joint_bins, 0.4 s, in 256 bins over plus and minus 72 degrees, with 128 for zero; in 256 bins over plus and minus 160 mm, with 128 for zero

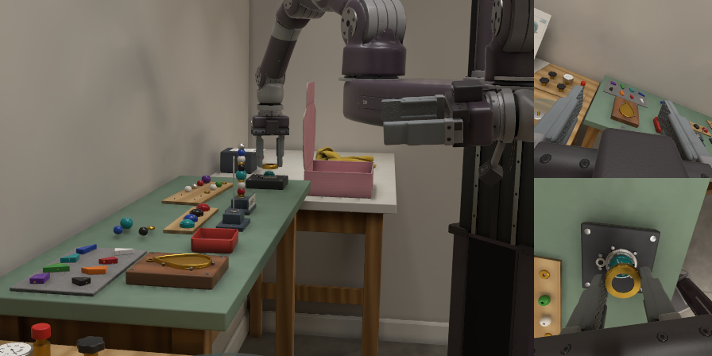R joints 98 61 20 59 -1 40 -164, -13 -688 967, -1 0 -100, -92 40 1, 42. L joints 55 39 35 128 -92 -85 -10, 344 205 1161, 78 -62 -7, -60 -77 21, 94. Torso joints 885. Base. Camera 982 945 1245, -51 -84 -17, -86 52 1

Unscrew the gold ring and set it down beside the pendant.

125 111 142 150 128 109 127 86 128 128 128 128 128 128 128 255 128 128 128 128
